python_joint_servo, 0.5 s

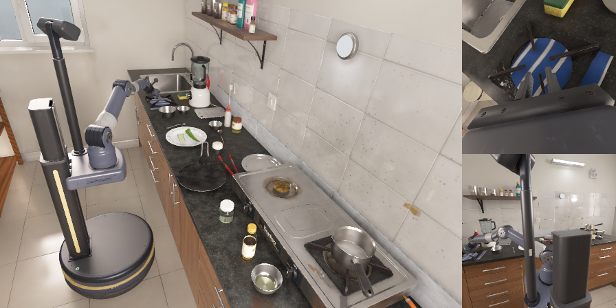R joints -59 69 28 -16 39 -157, 514 677 54, 51 49 -71, 70 -71 1, 28. Torso joints 487. Base. Camera 89 -1531 931, 38 76 -53, 91 -41 8
arm.servo_j([-1.028, 1.213, 0.491, -0.286, 0.685, -2.744])
arm.gripper.move(0.028)
torso.move(0.487)
base.move(0.000, 0.000, 0.000)

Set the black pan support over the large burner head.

arm.servo_j([-1.028, 1.260, 0.494, -0.304, 0.636, -2.720])
